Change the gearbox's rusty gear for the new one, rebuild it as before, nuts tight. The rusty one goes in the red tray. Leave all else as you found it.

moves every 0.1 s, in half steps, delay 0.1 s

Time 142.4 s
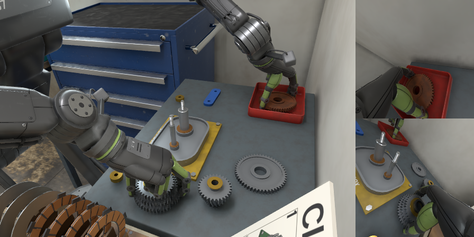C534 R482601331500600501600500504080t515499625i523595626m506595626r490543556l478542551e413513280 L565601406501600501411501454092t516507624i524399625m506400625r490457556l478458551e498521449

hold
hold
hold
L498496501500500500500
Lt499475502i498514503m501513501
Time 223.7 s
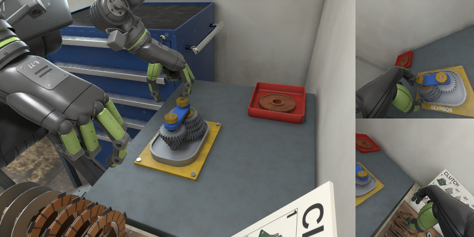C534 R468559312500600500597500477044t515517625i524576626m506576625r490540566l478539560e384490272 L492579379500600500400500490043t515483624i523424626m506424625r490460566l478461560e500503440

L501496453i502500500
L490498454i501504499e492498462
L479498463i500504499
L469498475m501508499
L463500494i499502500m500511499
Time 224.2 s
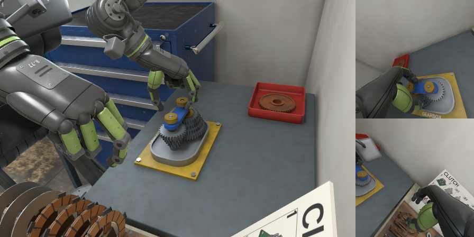C534 R468559312500600500597500477044t515517625i524576626m506576625r490540566l478539560e384488272 L493579369501600500400501491049t515483624i524423625m507415626r490460566l478461560e498503431

L463498512m499513498
L471498531m498513498
L480500548m497511498
L493502557
L504504552m498499501
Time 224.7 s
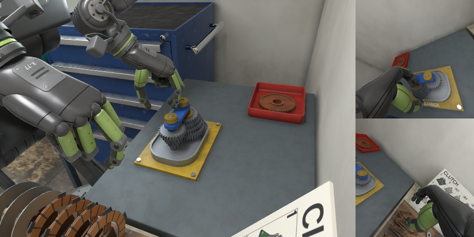C534 R467559312501600500597499477044t515517625i524576626m506576625r490540566l478539560e384488272 L486578373501600499400501492040t515483624i524424625m507431624r490460566l478461560e498504431

L515502539i500498500m499496501e506490530
L524502526i500495500m500494501e506488529
L528498506i501494501
L529498490i501493501
L523498470i501493501
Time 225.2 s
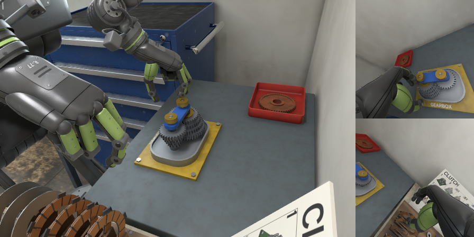C534 R467559312500600500597500477044t515517625i524576626m506576625r490540566l478539560e384489272 L490579380500600500400500491042t515483624i523427625m506425625r490460566l478461560e500503439

L513498460i502494500m500499500
L501498453
L489498456i502503500
L479496463i500504500m501503500
L469498475i499504500m502508499
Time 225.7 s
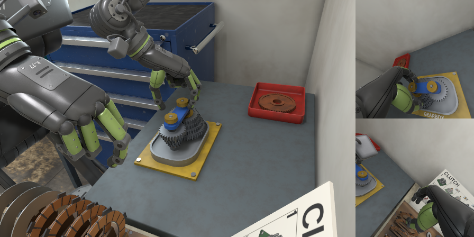C534 R468559312500600500597500477044t515517625i524576626m506576625r490540566l478539560e384489272 L494579370501600500400501490050t515483624i525420626m505416626r490460566l478461560e498504433

L465498493m501512499
L465500511m500514498e497498490
L471500531m498514497
R498496505 L477500548m497512497
L491502556m496506498
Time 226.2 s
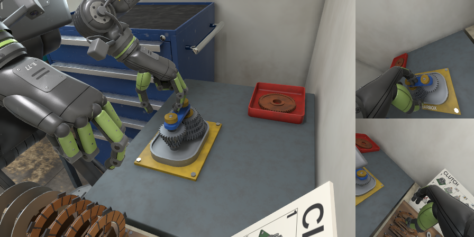C534 R467559312501600500597500477044t515517625i524576626m506576625r490540566l478539560e384489272 L486579370500600499400500493042t515483624i524423625m509429624r490460566l478461560e497504429

L504502552m498499501
L516502541m499497501
L525502528m500494502
L529502508i500494500m501494501
L529500490i500493501
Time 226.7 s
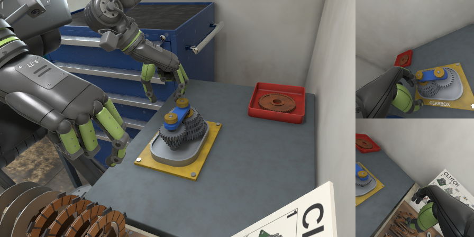C534 R467559312500600500597500477044t515517625i524576626m506576625r490540566l478539560e384489272 L489579380500600500400500491040t515483624i523428625m506427625r490460566l478461560e499503439

L523498470i501493501e497492481
L514498461i502494501
L502498470i502498500
L496498488i502503499
Li501504499
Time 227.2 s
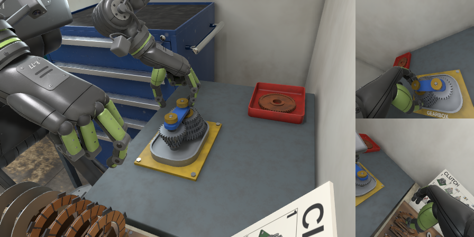C534 R468559312500600500597500477044t515517625i524576626m506576625r490540566l478539560e384489272 L494580375500600500400500490047t515483624i524418626m506423625r490460566l478461560e499503436

L495496498i500505500
Lm500502500
Li499506500
L495498494i499507499
L493496481m501502500
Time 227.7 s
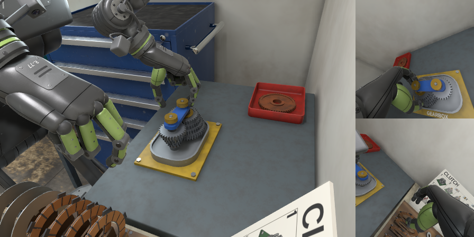C534 R467559312500600500597500477044t515517625i524576626m506576625r490540566l478539560e384489272 L494580374500600500400500491046t515483624i525420626m506423625r490460566l478461560e499503436

L485496467i499507499m501503500
L477496464i499506500
L469498473i499501500m501509499
L465498493i500498500m500513498
L463498512i500497500m499514497
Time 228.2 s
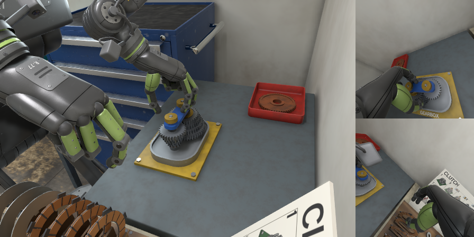C534 R467559312500600500597500477044t515517625i524576626m506576625r490540566l478539560e384489272 L491579367501600500400501491046t515483624i523427625m508417627r490460566l478461560e498504430

L471500531m498513497
L479500547m498509498
L486500556m498502500e509494531
L493502557m499498501
L512500546m499495501
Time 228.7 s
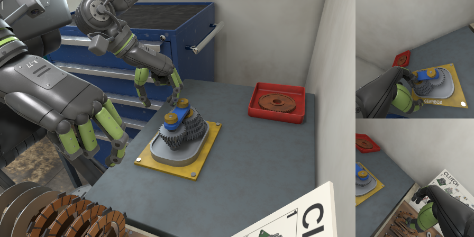C534 R467559313500600500597500477044t515517625i524576626m506576625r490540566l478539560e384489272 L485579377500600499400500491040t515483624i523425625m506431624r490460566l478461560e498504433

L530498528m500493501
L541498506
L546498488e503488510
L541498470
L531498460
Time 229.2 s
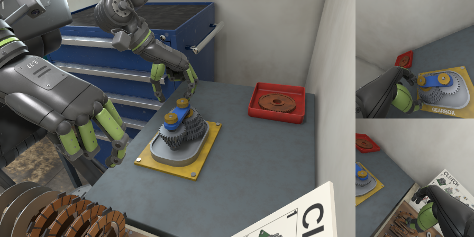C534 R467558312500600500597500477044t515517625i524576626m506576625r490540566l478539560e384489272 L495579380500600500400500491043t515483624i523425625m506424625r490460566l478461560e500502441

L515498472
L503496492
hold
hold
hold
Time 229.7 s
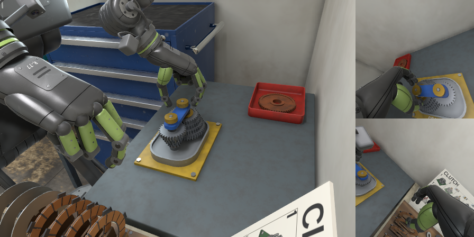C534 R467559312500600500597500477044t515517625i524576626m506576625r490540566l478539560e384489272 L498579374500600500400500491043t515483624i523425625m506424625r490460566l478461560e499502438

hold
L501498502500484500500t500495500i500504500m500504500
L503498501500470500500
L500498500500458500500m500504500
R499498503 L498498501500450500500t500496499m500501500e493516468
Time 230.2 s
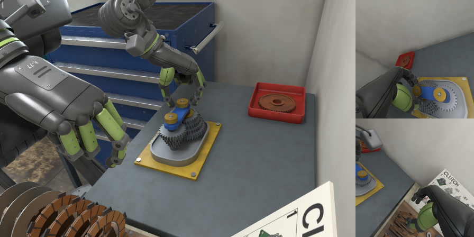C534 R467559312500600500597500477044t515517625i524576626m506576625r490540566l478539560e384489272 L498579374500600500403500476036t515479624i523428625m506428625r490460566l478461560e499503436

L499498503500448500500t500501500i500499500m500499500
L499498503500452500500t500494499i500502500m500502500r500500499l500500499
L499498503500470500500t500502500i500499500m500499500r500499500l501500500
L499498503500488500500t500495500i500502500m500503500r500500499l501500499
Lt500502501i500500501m500500501r500500501l501500500
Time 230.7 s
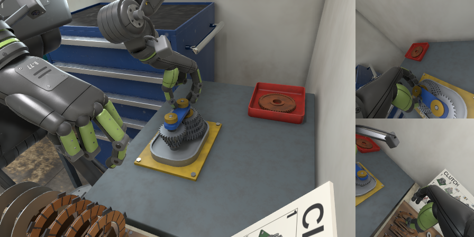C534 R467559312500600500597500477044t515517625i524576626m506576625r490540566l478539560e384489272 L498579374500600500419500442032t515476624i523429625m506428625r490460565l479461559e497508429

hold
Lt500497500i500504500m500505500
Lt500495500i500506500
Li500506500m500506500
Lt500501500i500506500m500505500
Lt500495499i500503499m500502499
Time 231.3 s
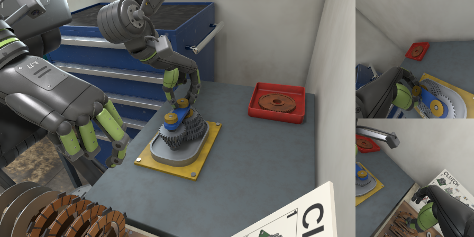C534 R467559312500600500597500477044t515517625i524576626m506576625r490540566l478539560e384489272 L498579374500600499419500442024t515473625i523434626m506434625r490460566l479461559e497508429

Lt501483495i499507497m500506496r500500498l500500498
Lt503473491i498510496m500510495r500500497
Lt503472489i498512496m500511495r500500497l500500497
Lt502473490m499512495r500500497
Li499513496r500500497l501500498
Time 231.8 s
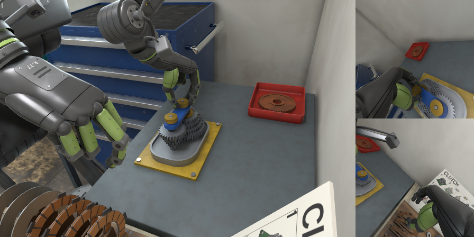C534 R467559312500600500597500477044t515517625i524576626m506576625r490540566l478539560e384489272 L498579374500600499419500442020t516471624i523436625m506436624r490460563l479461557e497508429

Lr500500497l501499498
Lr500500497l501499498
Lr500500497l500500498
L499498503500506500500l500500498
L500498504500530500500
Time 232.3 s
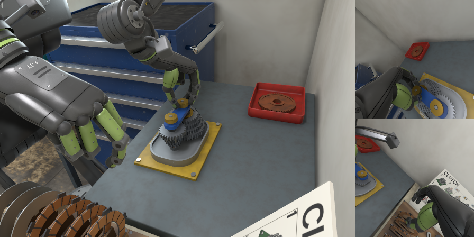C534 R467559312500600500597500477044t515517625i524576626m506576625r490540566l478539560e384489272 L498579374500600499419500442019t516471624i524437625m505436624r491460559l479460553e497508429

L500498504500556500500r499499498l500499498e509472527
L500498504500570500500
L500498504499572498500
L502498504497572499500m501511496r500498499l500499499e509476554
L502498504498572501500
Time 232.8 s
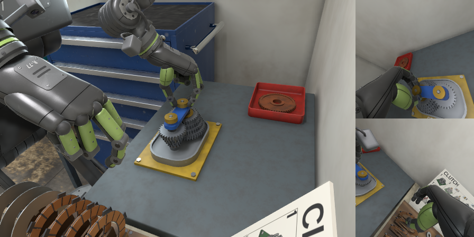C534 R467559312500600500597500477044t515517625i524576626m506576625r490540566l478539560e384489272 L498579374500600500400500492019t516471624i524437625m505437624r490459557l479459551e499503437

L501498502500572500500e506476560
L501498502499572498500e503476559
L501498502497572499500
L501498502498574501500e497478555
L501498502498574501500
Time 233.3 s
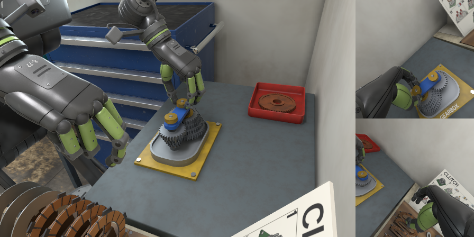C534 R467559312500600500597500477044t515517625i524576626m506576625r490540566l478539560e384489272 L498579374500600500417500556019t516471624i524437625m507436625r490458556l478458551e500497452

L500498500497572499500
L500498500498572501500e495480534
L498498501498570501500t497473490r500499500e495484521
L500498500497544499500
L497498499
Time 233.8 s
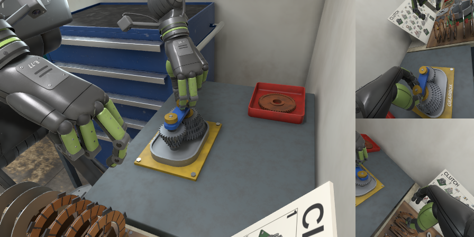C534 R468559312500600500597500477044t515517625i524576626m506576625r490540566l478539560e384489272 L499579375500600500467500594018t520471624i524436625m506438624r490457556l478458551e499491462

Lt495473490m500508497
hold
Lt495479493i498510497m500506498
Lt498493498i499503499m500502499
L497498499500500500500t500501500i500499500m500499500
L497498499500498500500t500503500i500497500m500497500
L496498500500492500500t500504500i500495500m500495500
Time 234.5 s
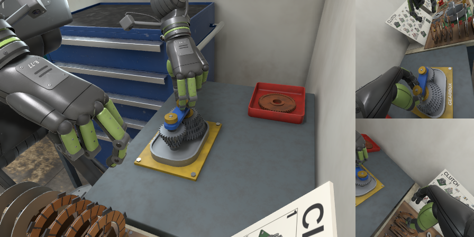C534 R468559312500600500597500477044t515517625i524576626m506576625r490540566l478539560e384489272 L499579375500600500469501595022t520473624i524435625m506437624r490457556l478458551e499491462

L496498502501458502500t497508500i500491500m500489500r500500503l500501504
L499498503501420502500t496507500r500501504l500501503
L502498504500400500500t496504500m500494501r500502507l501502505
L501498502501398497500l500500503e508538436
L498498501502398499500r500500503l500500503
